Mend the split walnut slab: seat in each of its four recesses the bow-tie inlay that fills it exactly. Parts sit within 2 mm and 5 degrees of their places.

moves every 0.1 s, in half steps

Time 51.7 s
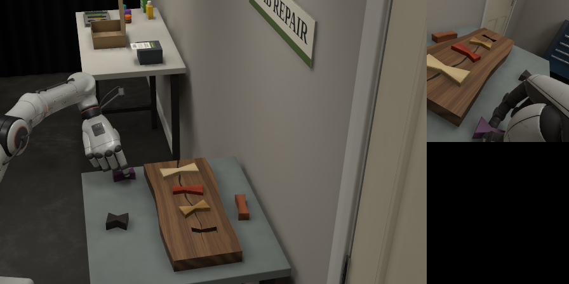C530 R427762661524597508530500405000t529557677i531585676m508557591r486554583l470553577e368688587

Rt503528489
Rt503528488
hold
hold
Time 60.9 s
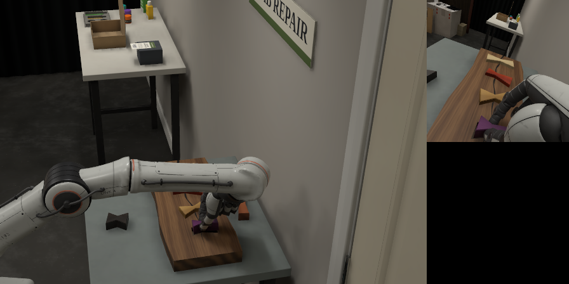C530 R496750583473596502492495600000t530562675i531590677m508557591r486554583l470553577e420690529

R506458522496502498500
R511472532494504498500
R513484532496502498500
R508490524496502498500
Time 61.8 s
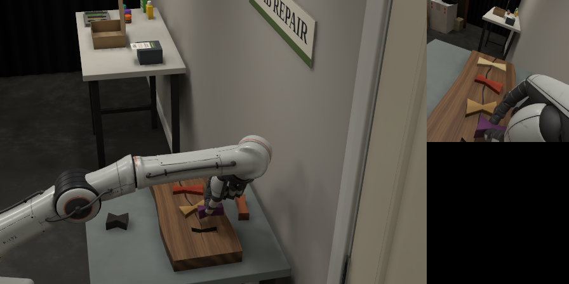C530 R500745590475597498494500600000t530562675i531590677m508557591r486554583l470553577e423697534

hold
R494498500
hold
hold
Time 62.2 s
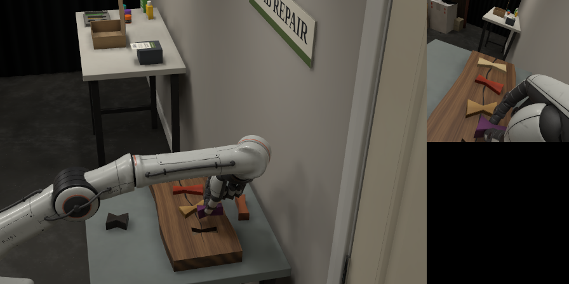C530 R499745591475597498494500600000t530562675i531590677m508557591r486554583l470553577e423696534

hold
R492504480506500506500
R487512462512500510500
R487518452512500510500
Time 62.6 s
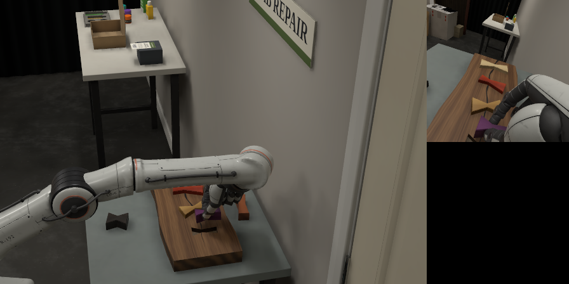C530 R498747586470595504494494600000t530562675i531590677m508557591r486554583l470553577e423694531

R485520456508500508500
R490520474504500506500
R494518492
R496514498
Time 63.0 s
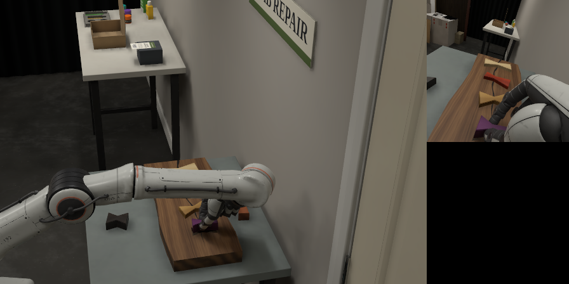C530 R496751582467594506494491599000t530562675i531590677m508557591r486554583l470553577e422693528

R498510498
R498506498
R498506498
R498506498
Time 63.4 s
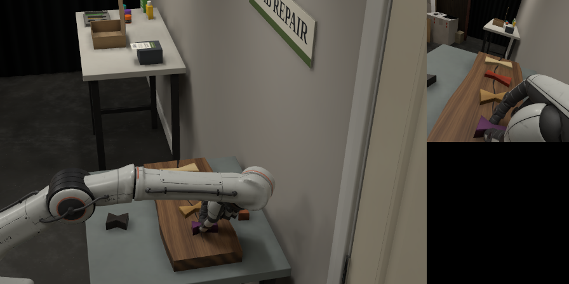C530 R496753582467594506494491599000t530562675i531590677m508557591r486554583l470553577e422693528

R498506498
R498504498
hold
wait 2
Rt508487500i500507499
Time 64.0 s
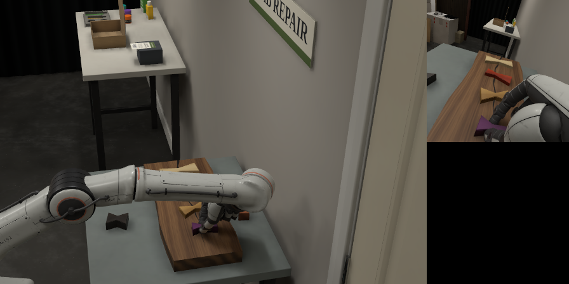C530 R496754582467594506494491599000t530562675i531590677m508557591r486554583l470553577e422693528

Rt513490498
Rt515491497i499507499
Rt506485500i500507501
Rt493485502i499502501
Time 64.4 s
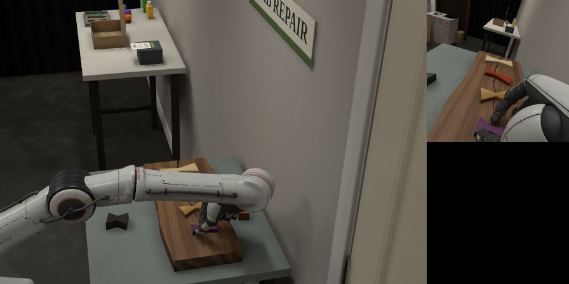C530 R496754582467594506494492599003t543553673i531597676m508557591r486554583l470553577e422693528

Rt488487504i499500502
Rt489493503i499498501
hold
Rt491496501i500499500
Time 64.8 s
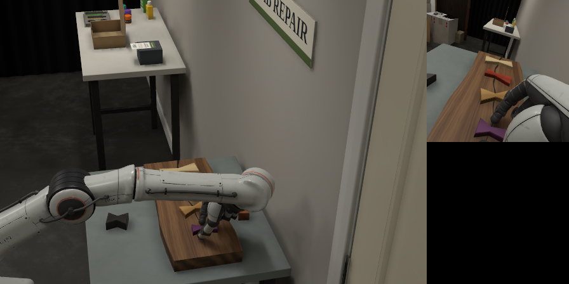C530 R496754582467594506494492599017t533539677i530598678m508557591r486554583l470553577e422693528

Rt489494501i500499500
Rt487493501
Rt490492501
Rt494491500
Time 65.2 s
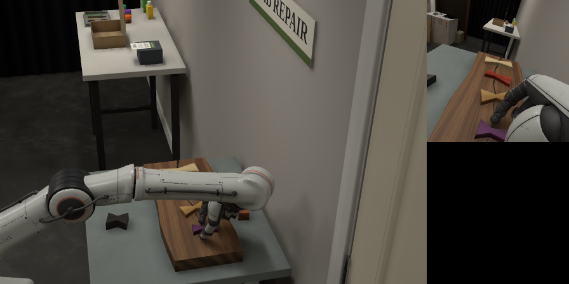C530 R496753582467594506495492600019t526537677i530597678m508557591r486554583l470553577e422693528

R500502496t500492500
R500494494t502493500
R498488490t503497501
R496482484t505503501
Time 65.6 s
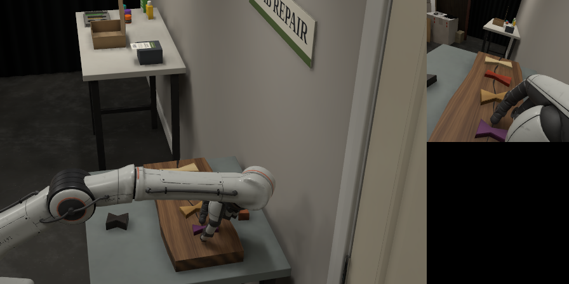C530 R496752581467594506494492600025t527530677i530597678m508557591r486554583l470553577e422693528

R498486480t503506500
R498496480
R498506486
R498512494
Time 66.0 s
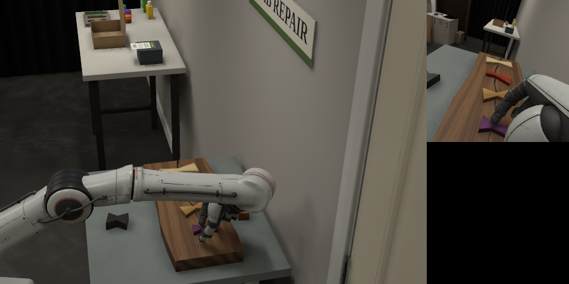C530 R496752577467594506495491599020t530536677i530597678m508557591r486554583l470553577e422692526

R498510498
hold
Ri499498500
hold
Ri499497500
R498494496i499496499
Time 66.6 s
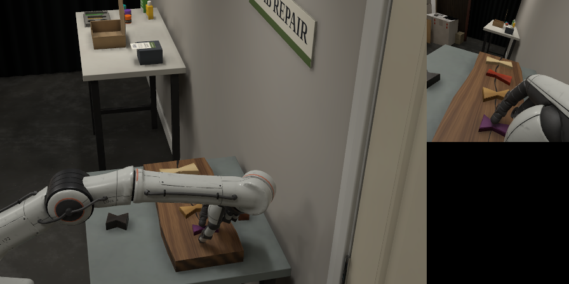C530 R496752578467594507495491599020t530536677i530598678m508557591r486554583l470553577e422692526

R498476498
R498450500498500498500i500496498
R498430500494500498500i501500500
R498424502492500500500i501503501
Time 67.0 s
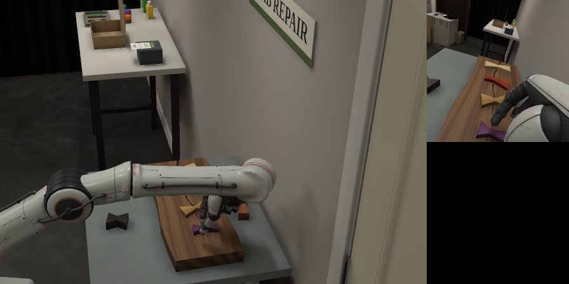C530 R496743577468595505494493600018t530536677i529593677m508557591r486554583l470553577e422692526

R498430502490500502500
R498442500490498502500
R496460500e538584511
R494480500498500502500e530576507
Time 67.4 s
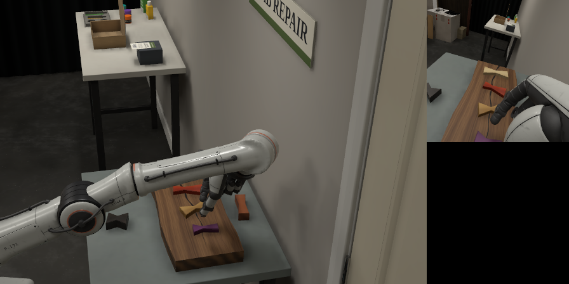C530 R497730578468595499494499600019t530536677i530596678m508557591r486554583l470553577e428704529

R492494500e516546504
R492500498498500502500
hold
hold
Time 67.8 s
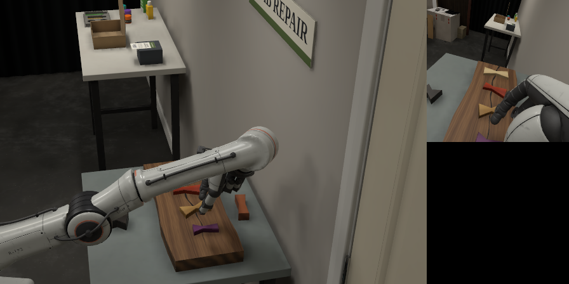C530 R496729578467594498494500600019t530536677i530596678m508557591r486554583l470553577e430709529

R496500498
hold
hold
hold
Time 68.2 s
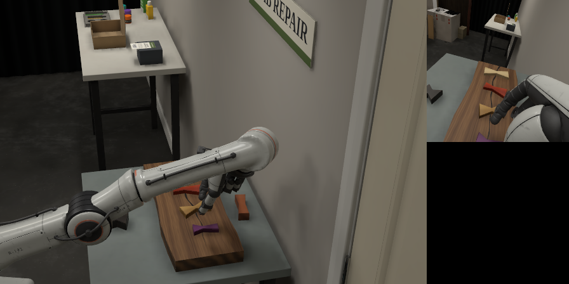C530 R496730578467594498494500600019t530536677i530596678m508557591r486554583l470553577e430709529

hold
hold
hold
hold
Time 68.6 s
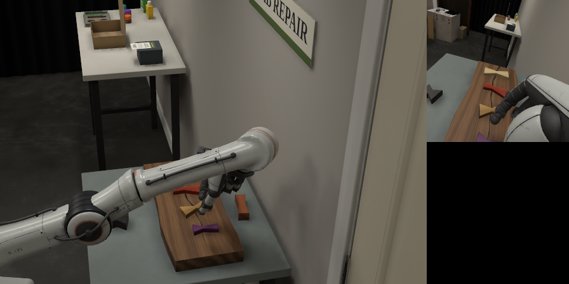C530 R496730578467594498494500600019t530536677i530596678m508557591r486554583l470553577e430709529

hold
hold
hold
hold
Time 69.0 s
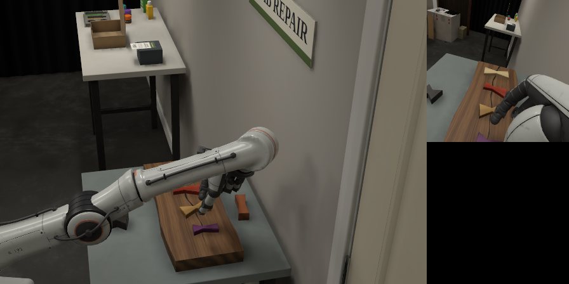C530 R496730578467594498494500600019t530536677i530596678m508557591r486554583l470553577e430709529

done
